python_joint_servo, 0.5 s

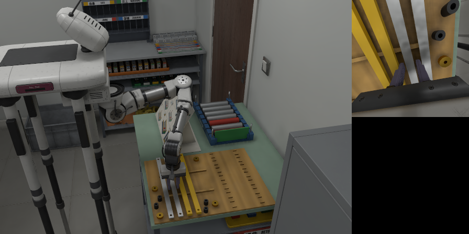R joints -16 99 109 132 -85 -70 -25, 478 -253 31, -1 0 -100, -100 0 1, 30. Torso joints 673. Base. Camera 293 -1411 1169, 15 83 -54, 98 -18 -2
arm.servo_j([-0.280, 1.735, 1.897, 2.305, -1.478, -1.216, -0.441])
arm.gripper.move(0.030)
torso.move(0.673)
base.move(0.000, 0.000, 0.000)

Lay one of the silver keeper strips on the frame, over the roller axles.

arm.servo_j([-0.280, 1.735, 1.898, 2.305, -1.477, -1.215, -0.442])
arm.gripper.move(0.013)
